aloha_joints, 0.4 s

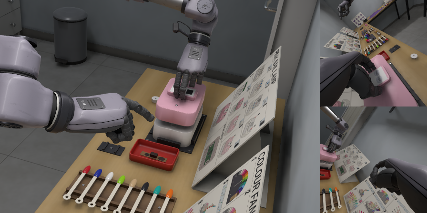R joints -34 23 127 66 -38 -53, 329 -200 293, 35 33 -88, 64 60 48, 0, tips 32 78 95, 26 110 122, 5 41 64, -11 37 59, -27 36 54. L joints -5 19 88 56 -85 -93, 327 292 139, -1 0 -100, -2 100 0, 46, tips 15 -17 124, 23 -77 125, 5 -77 125, -12 -43 55, -28 -41 51. Torso joints 700. Base. Camera 540 -787 759, -21 82 -53, 95 30 10
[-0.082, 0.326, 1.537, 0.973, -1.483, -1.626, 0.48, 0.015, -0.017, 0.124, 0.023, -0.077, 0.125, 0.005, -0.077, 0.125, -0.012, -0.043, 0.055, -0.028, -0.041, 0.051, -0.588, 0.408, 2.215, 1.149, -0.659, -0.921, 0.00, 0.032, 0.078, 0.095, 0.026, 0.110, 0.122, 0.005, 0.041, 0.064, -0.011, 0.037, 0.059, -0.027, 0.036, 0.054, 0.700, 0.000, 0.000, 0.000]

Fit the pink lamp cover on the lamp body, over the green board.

[-0.074, 0.318, 1.508, 0.966, -1.472, -1.645, 0.32, 0.019, -0.053, 0.113, 0.021, -0.058, 0.121, 0.005, -0.058, 0.119, -0.012, -0.042, 0.056, -0.028, -0.041, 0.051, -0.588, 0.409, 2.215, 1.149, -0.658, -0.921, 0.00, 0.032, 0.079, 0.095, 0.027, 0.110, 0.122, 0.005, 0.041, 0.064, -0.011, 0.037, 0.058, -0.027, 0.036, 0.054, 0.700, 0.000, 0.000, 0.000]
